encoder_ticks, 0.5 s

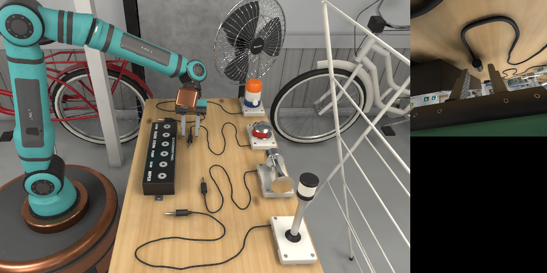R joints -24 5 114 -45 82 122, 627 85 28, 8 -72 -68, 99 12 -1, 36. Camera 802 -805 688, -11 80 -60, 99 14 1
1772,2104,3344,1542,2982,3439,36

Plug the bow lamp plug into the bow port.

1774,2109,3352,1540,2972,3446,36
